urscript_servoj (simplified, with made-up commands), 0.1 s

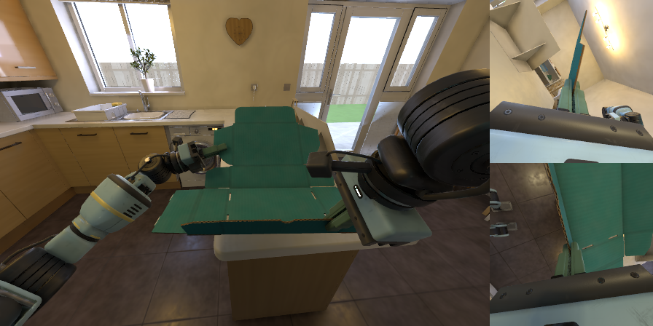R joints 143 39 -88 124 -81 83 -15, 424 -103 207, 33 17 -93, 92 17 36, 2. L joints 77 39 -35 85 -43 38 -20, 653 165 230, 44 -88 20, -65 -16 74, 2. Torso joints 416. Base. Head 10 29. Camera 199 16 439, 86 15 -49, 17 -99 0
right: servoj([2.4915, 0.6892, -1.5372, 2.1650, -1.4093, 1.4445, -0.2616])
right: rq_move(249)
left: servoj([1.3440, 0.6776, -0.6099, 1.4872, -0.7552, 0.6625, -0.3497])
left: rq_move(250)
set_torso([0.416])
set_base([0.000, 0.000, 0.0000])
set_head([0.1721, 0.5073])

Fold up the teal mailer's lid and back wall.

right: servoj([2.4854, 0.6889, -1.5413, 2.1728, -1.4298, 1.4336, -0.2455])
right: rq_move(255)
left: servoj([1.2961, 0.6026, -0.4844, 1.4823, -0.7188, 0.8054, -0.6031])
left: rq_move(255)
set_base([0.000, 0.000, -0.0001])
